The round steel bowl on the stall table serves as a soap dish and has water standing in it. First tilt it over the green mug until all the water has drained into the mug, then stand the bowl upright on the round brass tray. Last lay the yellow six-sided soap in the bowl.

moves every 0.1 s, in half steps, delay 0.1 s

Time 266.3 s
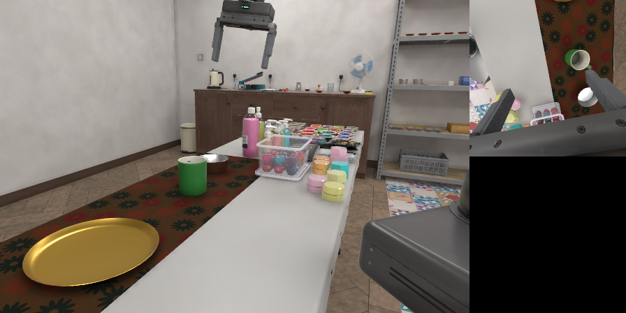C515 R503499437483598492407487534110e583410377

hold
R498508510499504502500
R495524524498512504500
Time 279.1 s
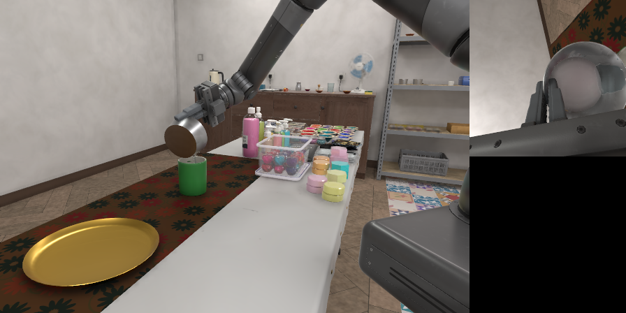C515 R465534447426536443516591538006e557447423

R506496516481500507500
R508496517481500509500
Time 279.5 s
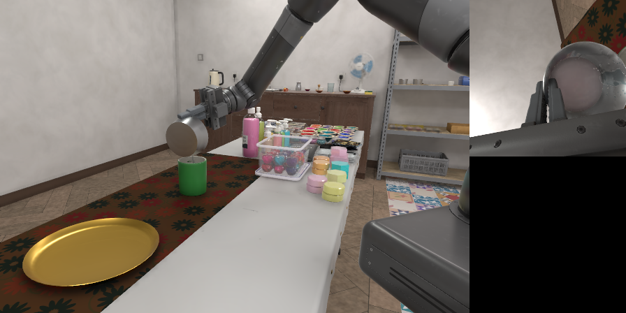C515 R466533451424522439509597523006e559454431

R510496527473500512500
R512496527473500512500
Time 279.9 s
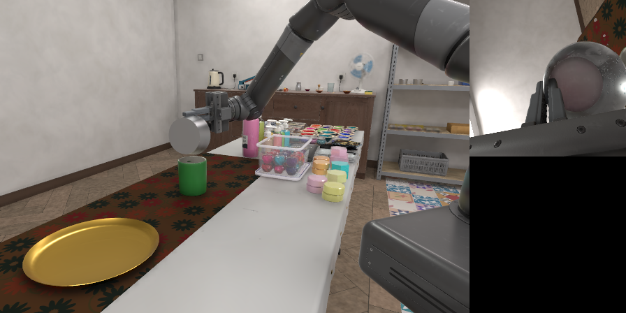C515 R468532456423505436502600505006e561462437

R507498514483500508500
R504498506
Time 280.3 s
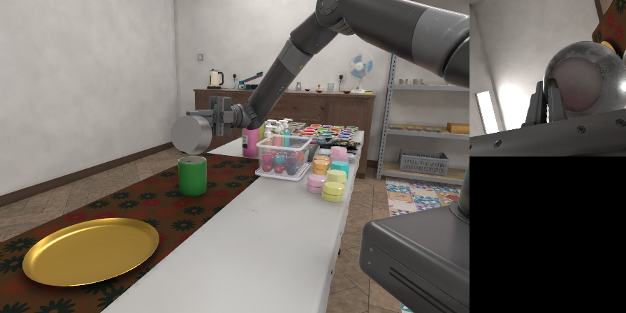C515 R470532459423493436497600492006e562468441

hold
hold
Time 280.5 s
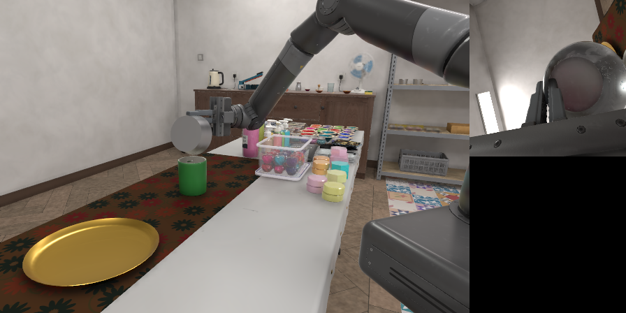C515 R470532459423493437497600492006e562468441

hold
hold
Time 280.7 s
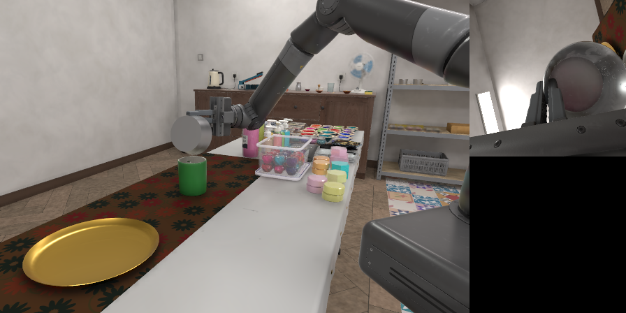C515 R470532459423493437497600492006e562468441

R497500492508500497500
R493500486516500494500
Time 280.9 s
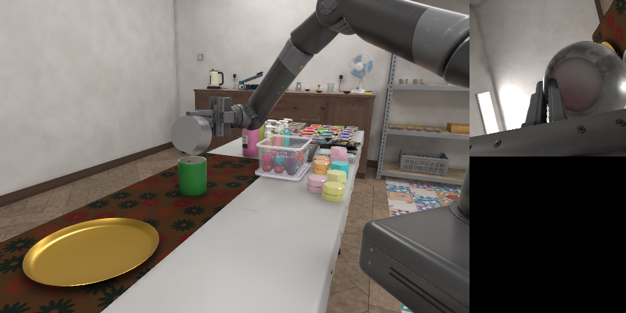C515 R470532459423493437497600492006e562468441

R492500479522500490500
R490502473527498488500
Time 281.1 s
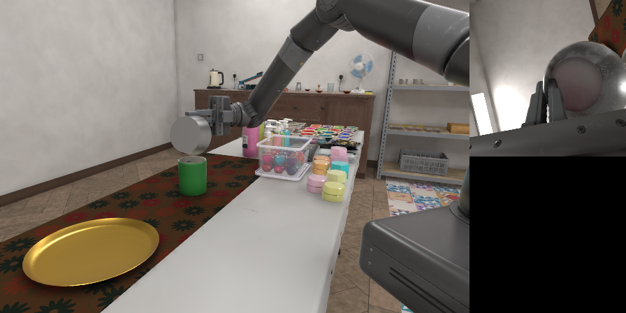C515 R469532458423500437500600500006e561463438

R486502467531498486500
R488504468533496485500
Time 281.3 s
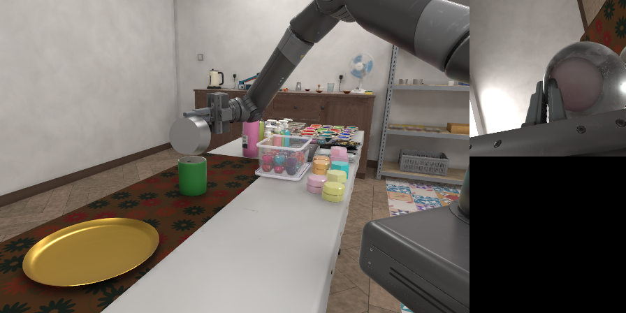C515 R468532455423507437503600508006e561460436

R487504466535494485500
R488506464534490487500
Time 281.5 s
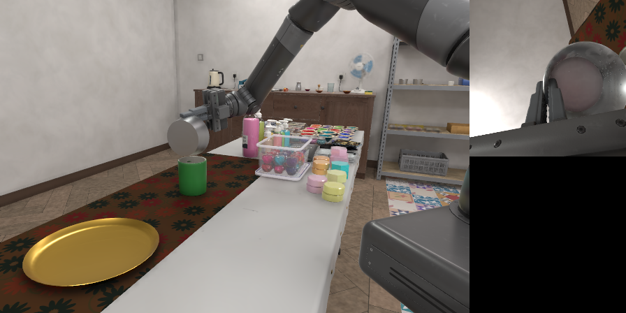C515 R466533451425523438509597524006e558452428

R486506454534486487500
R484506444534484487500
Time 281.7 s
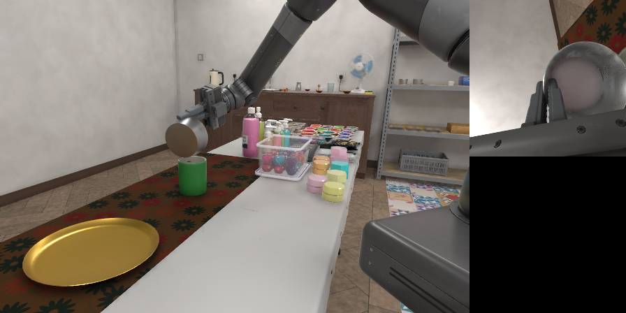C515 R465534448428531438512593534006e557450426

R479504431534482489500
R477506426533482491500
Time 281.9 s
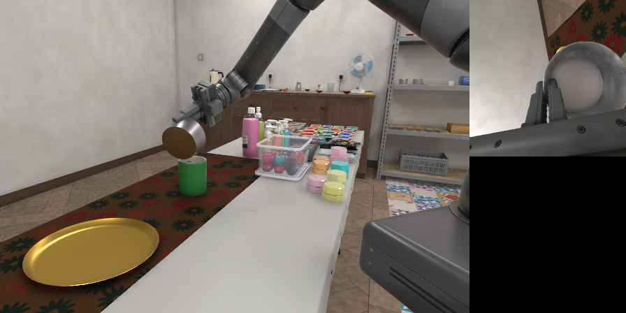C515 R464534442433543439513588546006e555446420

R475508420532480493500e474466436
R475510416531480494500
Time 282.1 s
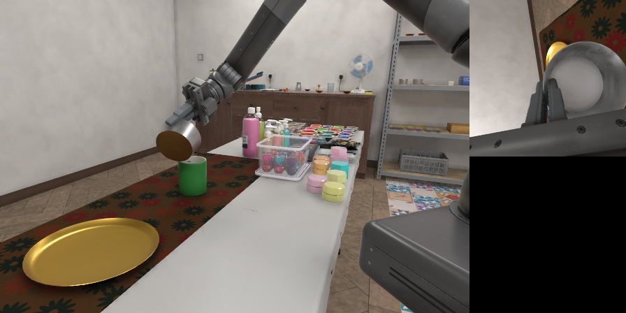C515 R460535432440554441512579560006e552440410

R473510411533478495500
R473512411532478497500
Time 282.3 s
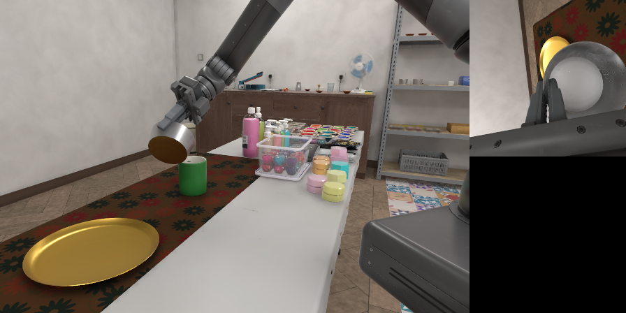C515 R458536424444560443509573568006e550438407

R472518408532478497500
R473526411531478499500
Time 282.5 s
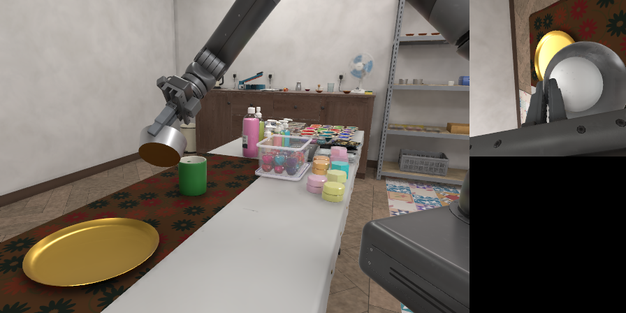C515 R455538412451569447502562579006e548434397

R474534413532478502500
R476542414532478502500
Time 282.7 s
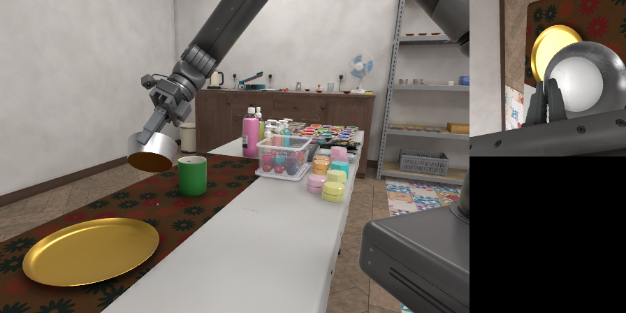C515 R452540405454574451497554584006e546434394

R475548416532480502500
R477554421533480504500
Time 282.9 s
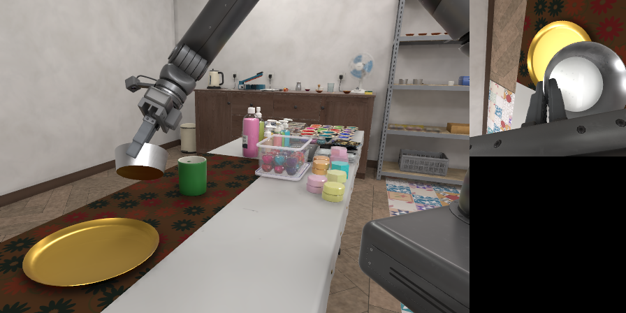C515 R449546393458580458488541590006e542433386

R479560426532480506500
R478564433532482508500
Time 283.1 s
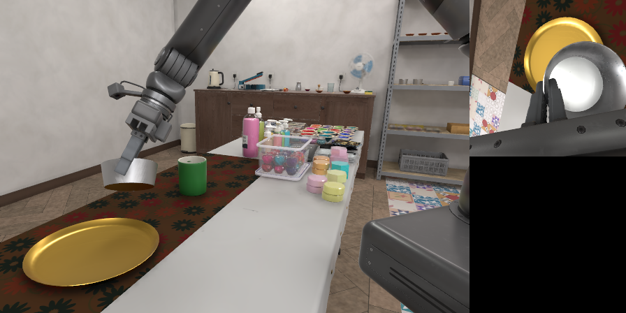C515 R447551387459584463482532593006e541434383

R478566442533484509500
R484566449535484510500
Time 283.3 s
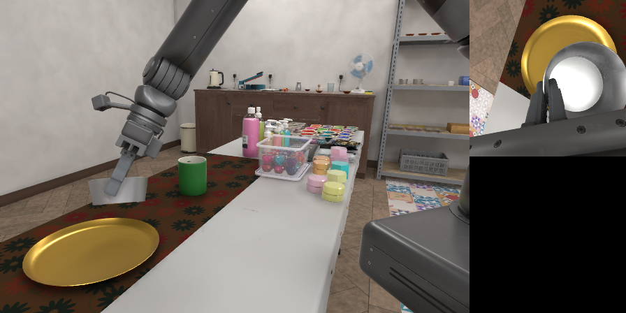C515 R444560378458587473473517595006e535437377

R486560458534488511500
R487556470533492511500
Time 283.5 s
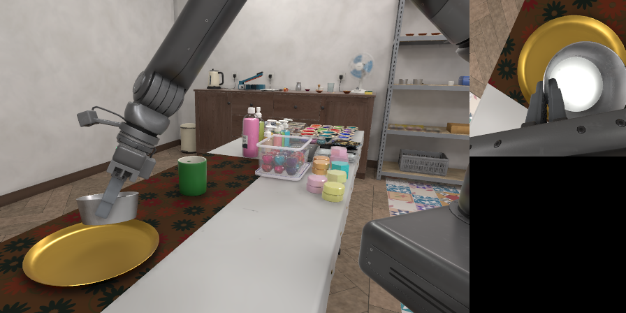C515 R442567372456588482467503594006e532440374

R492548483524494509500
R496542489519496507500
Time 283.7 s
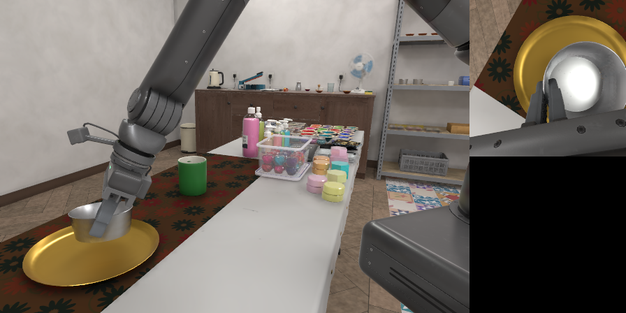C515 R441573369453588490464491593006e529442373

R498534499511498505500
R499526497
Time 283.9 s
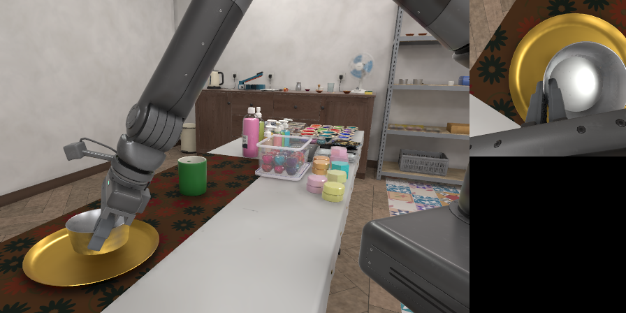C515 R441578368451587495463485592006e527445374

R499514502
hold
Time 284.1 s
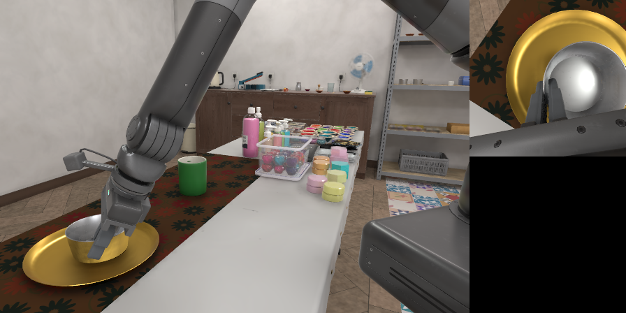C515 R441580369451587495463484592006e526446376

R501500498
hold
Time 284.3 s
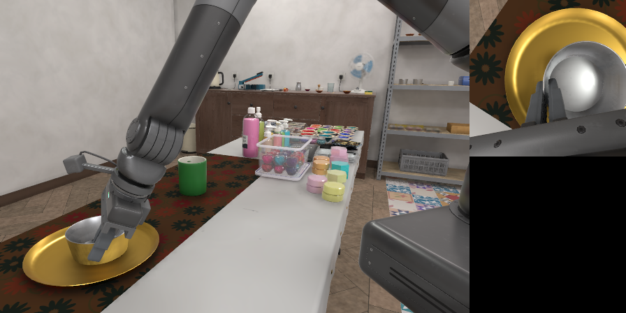C515 R441580368451587496463484592006e526446376

R500500500500500500526
hold
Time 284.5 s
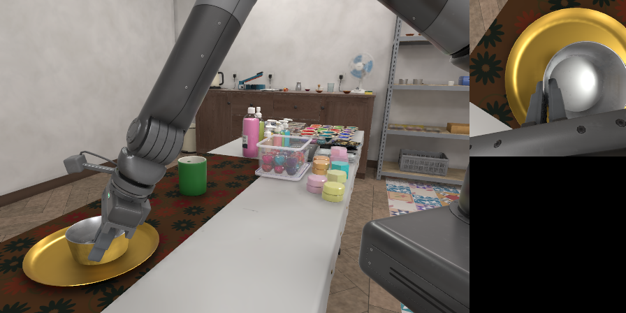C515 R441580369451587496463484592006e526446375

hold
R500500500
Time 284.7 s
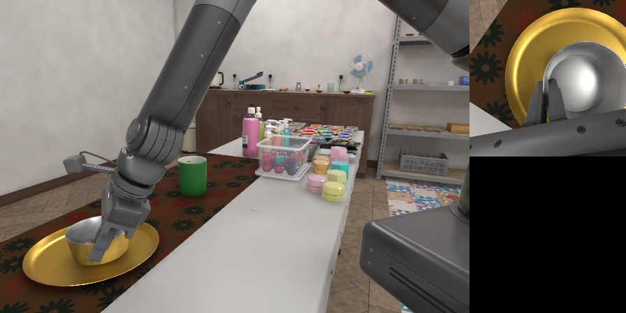C515 R441580368451587496463484592006e526446375

hold
hold
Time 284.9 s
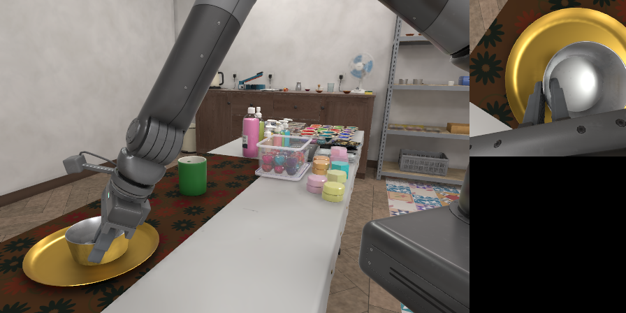C515 R441580368451587496463484592020e526446375

hold
hold
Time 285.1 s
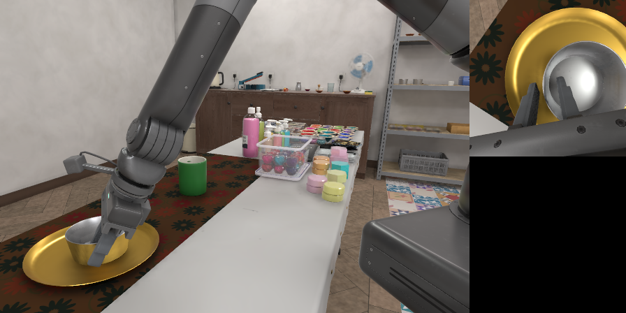C515 R441580368451587496463484592032e526446376

R502496501
R509484500
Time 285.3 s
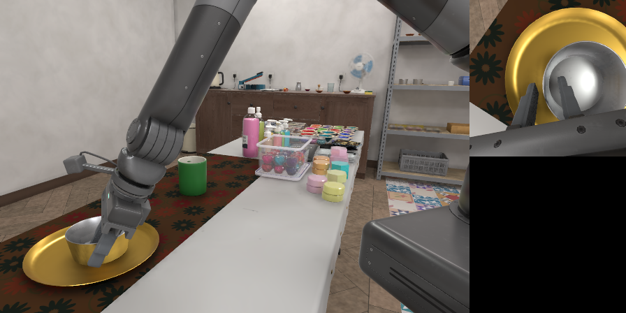C515 R441580368451587496463484592032e526446376

R519468502
R531448503500502500500
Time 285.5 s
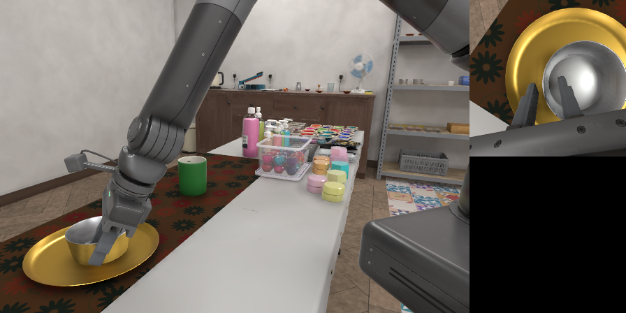C515 R441579369451587496463484592032e527445375

R542432510498506499500
R555426523498514499500
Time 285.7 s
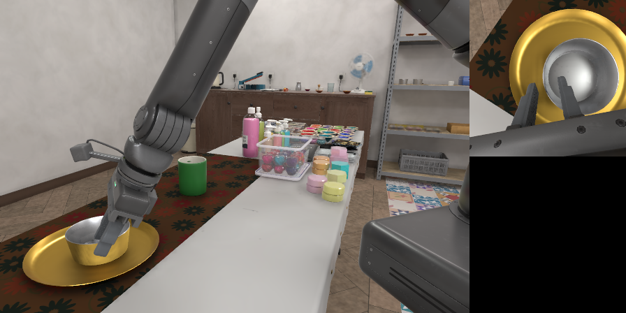C515 R445574369451587496464484592032e531440374

R566432539497524501500
R574450556497530501500
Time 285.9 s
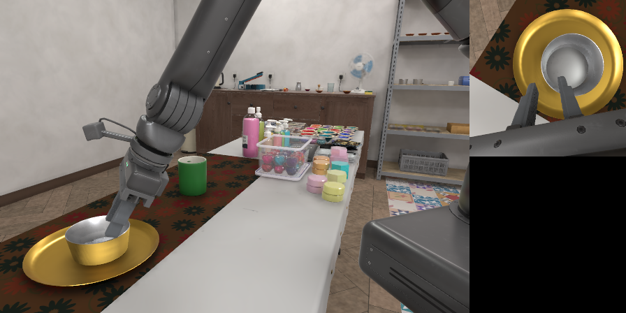C515 R452564372450587498470485594032e542430372

R575468572497534501503
R574480578497536501500
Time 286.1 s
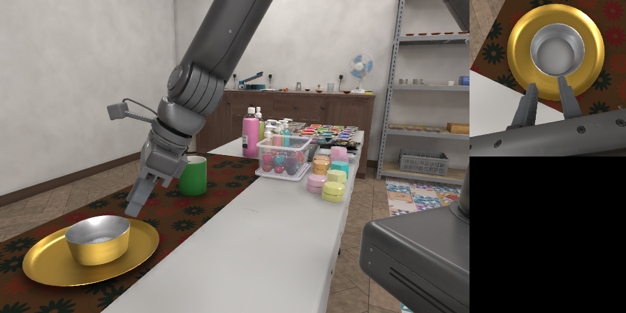C515 R458560377450587502479486597032e546427373

R574486578497536501507
R571488574497536501500
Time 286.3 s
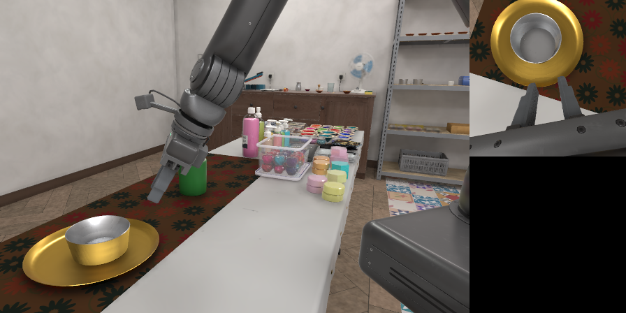C515 R466557386450586508492487599035e552424377

R569490571497538501503
R569490567497538501500
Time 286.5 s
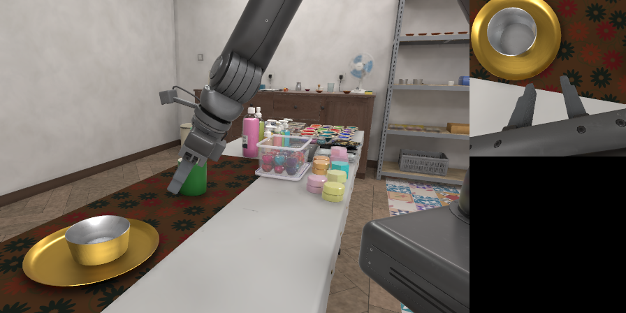C515 R476556396451586515510488599042e560420381

R569490565497536501503
R568490562497536501500
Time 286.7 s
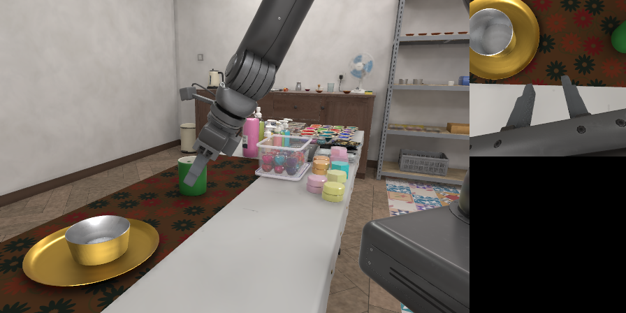C515 R481555401453586519520489597042e562419382

R569492560497538501503e527484488
R567492559499538502500e525486485
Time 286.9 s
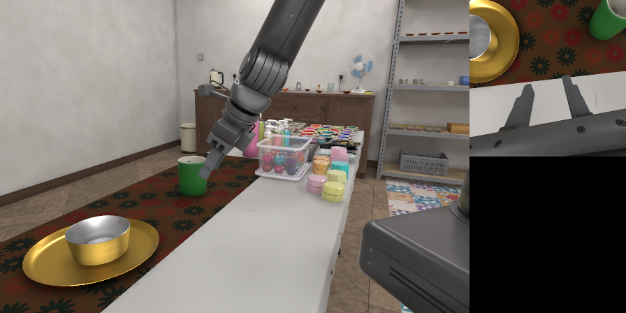C515 R490553410456586526537491593048e567417382

R567490555497538501504e527488490
R571492557498538499500
